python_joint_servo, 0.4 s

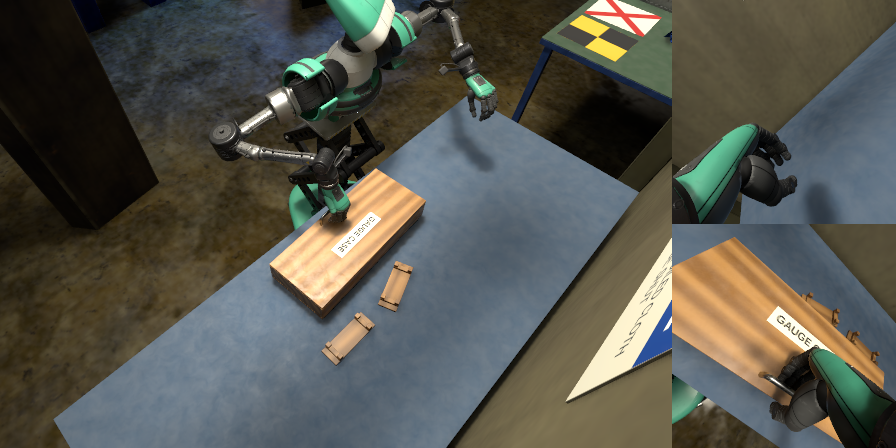R joints 133 111 -122 136 76 -85 24, 316 -363 925, -36 -3 -93, 93 5 -36, 29, tips 16 25 124, 21 68 125, 4 71 125, -13 69 122, -28 71 110. L joints 84 96 -71 142 57 -46 47, 449 240 1034, 33 -9 -94, -91 24 -35, 23, tips 15 -28 124, 21 -66 125, 4 -66 125, -13 -66 122, -28 -68 109. Torso joints 238. Base. Camera 903 -981 2069, -39 42 -82, 72 70 2
right.servo_j([2.317, 1.934, -2.134, 2.366, 1.324, -1.485, 0.416])
right.gripper.move(0.029)
right.move_thumb(0.016, 0.025, 0.124)
right.move_index(0.021, 0.068, 0.125)
right.move_middle(0.004, 0.071, 0.125)
right.move_ring(-0.013, 0.069, 0.122)
right.move_little(-0.028, 0.071, 0.110)
left.servo_j([1.468, 1.674, -1.244, 2.484, 0.996, -0.805, 0.827])
left.gripper.move(0.023)
left.move_thumb(0.015, -0.028, 0.124)
left.move_index(0.021, -0.066, 0.125)
left.move_middle(0.004, -0.066, 0.125)
left.move_ring(-0.013, -0.066, 0.122)
left.move_little(-0.028, -0.068, 0.109)
torso.move(0.238)
base.move(0.000, 0.000, 0.000)

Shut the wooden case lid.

right.servo_j([2.316, 1.923, -2.135, 2.357, 1.329, -1.485, 0.418])
right.gripper.move(0.039)
right.move_thumb(0.015, 0.025, 0.124)
right.move_index(0.022, 0.082, 0.127)
right.move_middle(0.004, 0.074, 0.128)
right.move_ring(-0.013, 0.068, 0.122)
right.move_little(-0.027, 0.071, 0.109)
left.servo_j([1.469, 1.670, -1.243, 2.481, 0.996, -0.808, 0.827])
left.gripper.move(0.022)
left.move_index(0.021, -0.065, 0.125)
left.move_middle(0.004, -0.065, 0.125)
left.move_ring(-0.012, -0.066, 0.121)
left.move_little(-0.028, -0.068, 0.110)
